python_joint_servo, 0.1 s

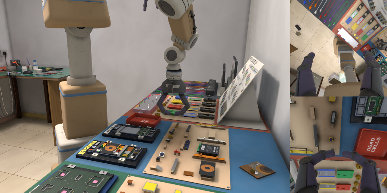R joints 48 45 -91 90 -57 -28 -10, 287 -320 842, -1 0 -100, -73 69 1, 15, tips 0 -16 130, 0 15 130. L joints 133 1 -116 82 -73 46 -103, 397 99 1287, 0 0 -100, 0 -100 0, 126, tips 0 75 146, 0 -74 147. Torso joints 686. Base. Camera -168 -1044 1145, 41 88 -26, 91 -42 0
right.servo_j([0.840, 0.787, -1.580, 1.579, -1.001, -0.492, -0.166])
right.gripper.move(0.015)
right.move_thumb(0.000, -0.016, 0.130)
right.move_index(0.000, 0.015, 0.130)
left.servo_j([2.329, 0.021, -2.020, 1.423, -1.280, 0.807, -1.796])
left.gripper.move(0.126)
left.move_thumb(0.000, 0.075, 0.146)
left.move_index(0.000, -0.074, 0.147)
torso.move(0.686)
base.move(0.000, 0.000, 0.000)

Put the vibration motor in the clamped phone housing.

right.servo_j([0.862, 0.756, -1.573, 1.494, -1.002, -0.456, -0.209])
left.servo_j([2.329, 0.022, -2.019, 1.424, -1.280, 0.807, -1.795])
